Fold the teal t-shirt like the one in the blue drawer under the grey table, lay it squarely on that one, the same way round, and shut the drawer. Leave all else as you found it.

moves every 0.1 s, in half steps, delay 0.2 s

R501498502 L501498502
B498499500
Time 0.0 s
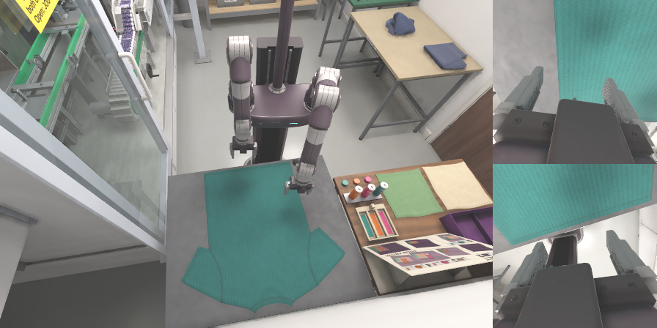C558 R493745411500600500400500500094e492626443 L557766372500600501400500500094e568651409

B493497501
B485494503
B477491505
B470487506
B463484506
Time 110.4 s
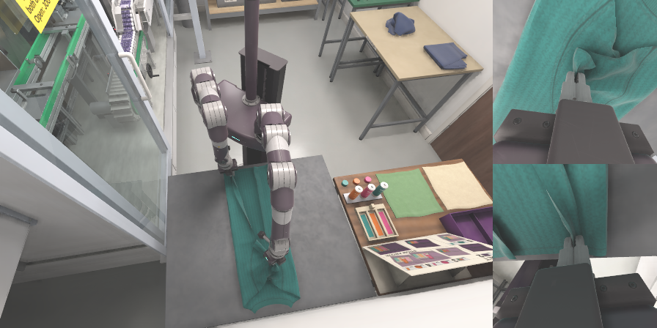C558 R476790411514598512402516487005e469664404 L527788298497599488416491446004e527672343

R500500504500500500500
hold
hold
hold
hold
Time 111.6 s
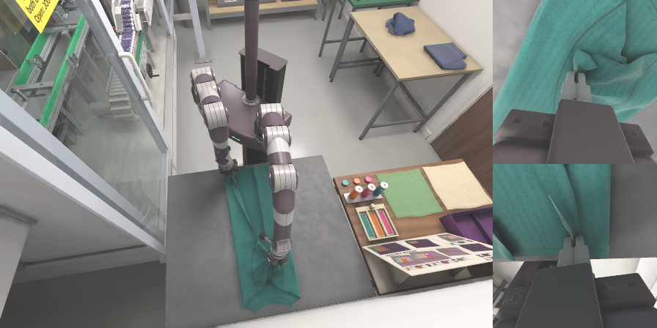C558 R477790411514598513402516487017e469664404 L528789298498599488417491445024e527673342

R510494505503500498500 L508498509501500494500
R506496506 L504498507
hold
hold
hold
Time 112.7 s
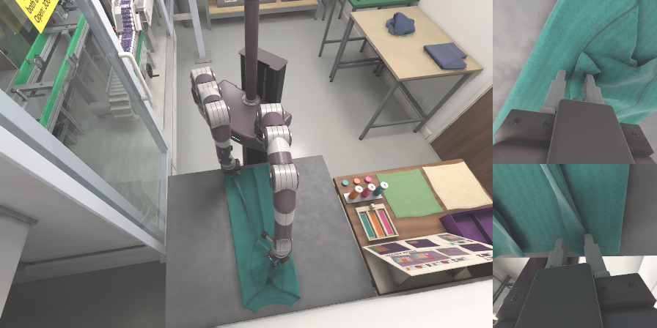C558 R481789412518597516403520488030e472664405 L532789300501600491417496445030e528672343

R520498506504500495500 L516500514
R519498504503502493500 L516500514503498498500
R518498505501502494500 L516498514
R510498505 L508498509501500497500
L503498505
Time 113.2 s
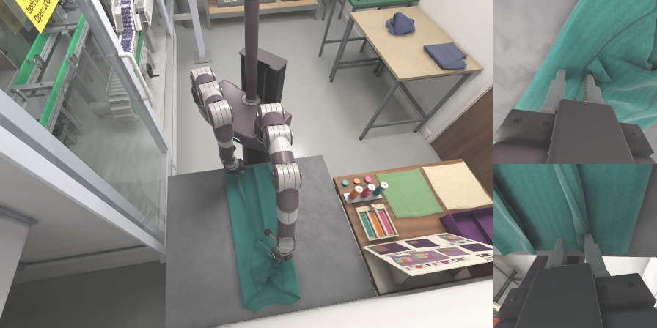C558 R487789412523596518404525490030e474664406 L536789303504600493417499444030e530672343

hold
hold
hold
hold
hold
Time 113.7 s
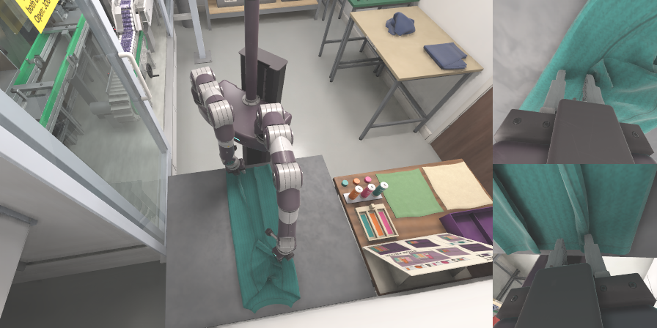C558 R488789413523596518404525490030e474664406 L537789303505600493417500445030e530672343

R505498504501500497500 L508496505
R510496505501500494500 L516496506
R511496507503500493500 L521498508
R510496505 L521498508
R510496505502502496500 L521498508
R512496504503502493500 L520496506
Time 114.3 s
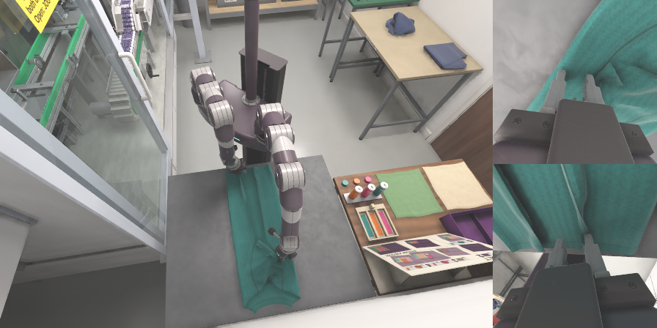C558 R490788413526594520405529490030e474665406 L541789305505600493417500445030e533671343

R510496505503500493500 L520496506
R510494505501500494500 L519496507
R511492502501500494500 L517492508
R511488502 L516486506
R510484501501502497500 L513482506
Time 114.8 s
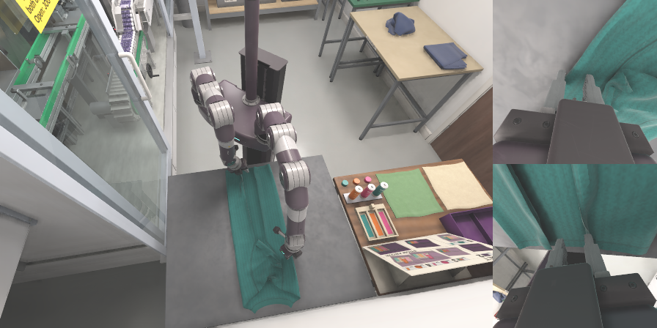C558 R493787413531592522406534491030e474665406 L546789306505600493417500445030e537671344

R509482499500502496500 L509480506
R509482499500500496500 L506478506
R507484500502500496500 L508478505
R504490502
R501496502
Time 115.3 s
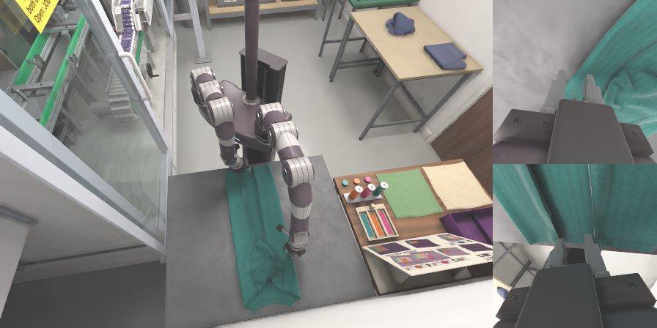C558 R496783413534591522407537492030e474661407 L549784306505600493417500445030e539666346

hold
R499498503
L496496500500500500476
L476490492501504502500
L456486483504508502500
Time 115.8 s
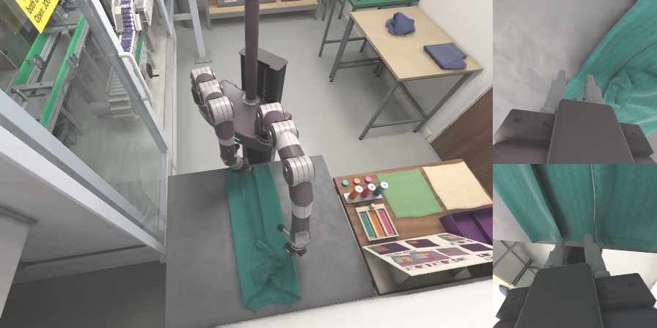C558 R496782413535591522407537493030e474661407 L548784306505600493417500445001e539666346

L446484478504508502500
L445486476504508502500
L445488476504508502500
L445492476502506503500
L445500476
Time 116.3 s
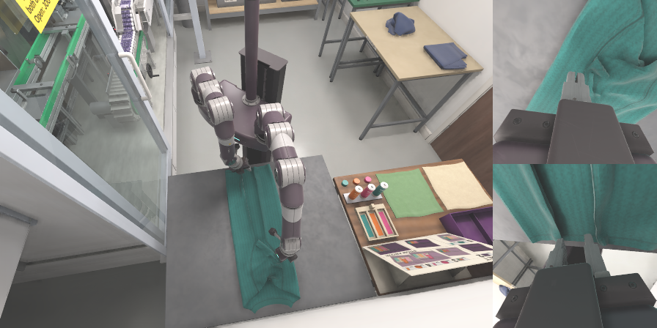C558 R496782413535591522407537493030e474661407 L535781300503600497413501451001e530667344

L445504476
L445506476
L447506477
L468504487
L489498498
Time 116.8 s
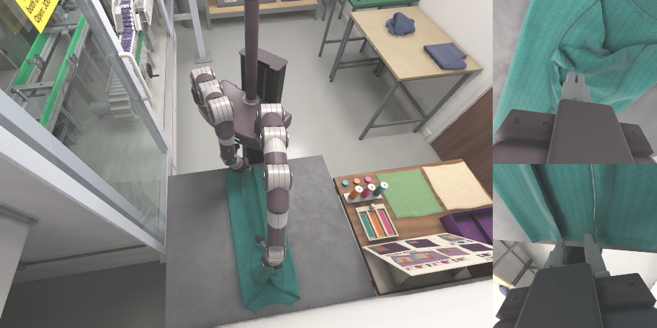C558 R496782412535591522407537493030e474661407 L520782292502600497412500452001e521673342

hold
hold
L499508503
L499516503
L499520503
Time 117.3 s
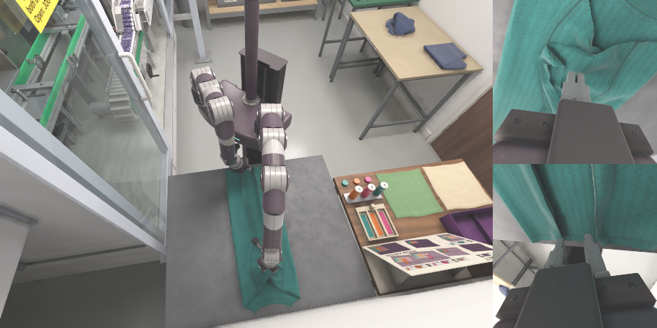C558 R496782413535591522407537493030e474661407 L519783292502600497412500452001e520675342

L499520503
L499518503
L502518503
L509510504
L516504506
